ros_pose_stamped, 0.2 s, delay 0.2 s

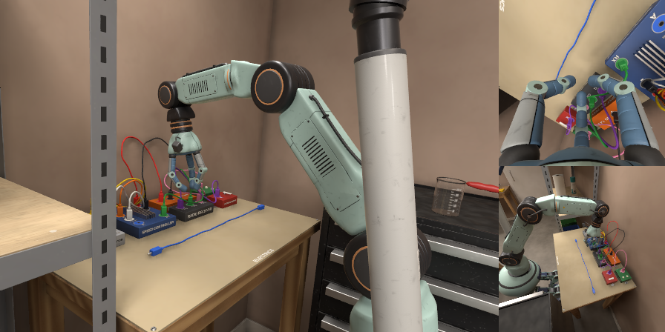R 503 -80 117, -22 -6 -97, 97 5 -22, 23, tips 0 -20 146, 17 10 146, -17 9 147. Base. Camera -112 595 356, 53 -83 -19, -83 -55 8
pose: {position: {x: 0.5034, y: -0.0803, z: 0.1168}, orientation: {x: -0.684, y: -0.721, z: 0.097, w: 0.058}}
gripper: {position: 0.0229}
thumb: {thumb_x: 0.0000, thumb_y: -0.0196, thumb_z: 0.1462}
index: {index_x: 0.0166, index_y: 0.0099, index_z: 0.1463}
middle: {middle_x: -0.0170, middle_y: 0.0094, middle_z: 0.1465}
base: {forward: 0.0000, left: 0.0000, turn_left: 0.000}

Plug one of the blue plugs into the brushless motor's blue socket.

pose: {position: {x: 0.4806, y: -0.0358, z: 0.1059}, orientation: {x: -0.841, y: -0.500, z: 0.117, w: 0.169}}
gripper: {position: 0.0230}
thumb: {thumb_x: 0.0000, thumb_y: -0.0188, thumb_z: 0.1463}
index: {index_x: 0.0165, index_y: 0.0097, index_z: 0.1464}
middle: {middle_x: -0.0164, middle_y: 0.0093, middle_z: 0.1460}
base: {forward: -0.0001, left: 0.0001, turn_left: 0.000}
